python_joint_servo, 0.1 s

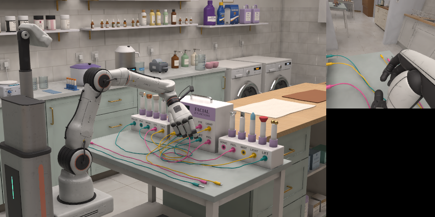R joints 4 15 93 -78 102 115, 593 -229 122, 29 -33 -90, -66 -75 5, 13, tips 24 42 155, 25 91 156, 9 62 105, -14 57 93, -30 57 83. Torso joints 309. Base. Camera -1011 -1597 746, 69 69 -22, 70 -71 0
arm.servo_j([0.064, 0.263, 1.621, -1.357, 1.775, 1.999])
arm.gripper.move(0.013)
arm.move_thumb(0.024, 0.042, 0.155)
arm.move_index(0.025, 0.091, 0.156)
arm.move_middle(0.009, 0.062, 0.105)
arm.move_ring(-0.014, 0.057, 0.093)
arm.move_little(-0.030, 0.057, 0.083)
torso.move(0.309)
base.move(0.000, 0.000, 0.000)

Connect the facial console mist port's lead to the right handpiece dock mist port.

arm.servo_j([0.152, 0.302, 1.599, -1.369, 1.836, 2.045])
arm.move_thumb(0.024, 0.041, 0.155)
arm.move_middle(0.008, 0.061, 0.105)
arm.move_ring(-0.014, 0.058, 0.093)
arm.move_little(-0.030, 0.056, 0.084)
